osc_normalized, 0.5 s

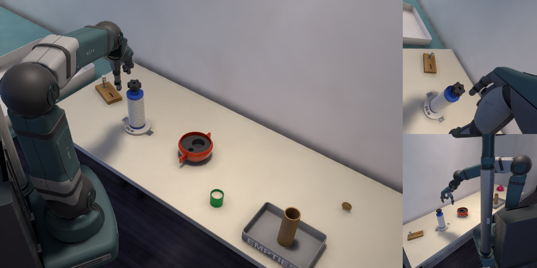R 305 341 283, 0 0 -100, 61 79 0, 47, tips 15 4 124, 15 89 125, 7 44 74. Base. Camera 29 -733 1050, 34 66 -67, 91 -42 4

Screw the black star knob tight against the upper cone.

done
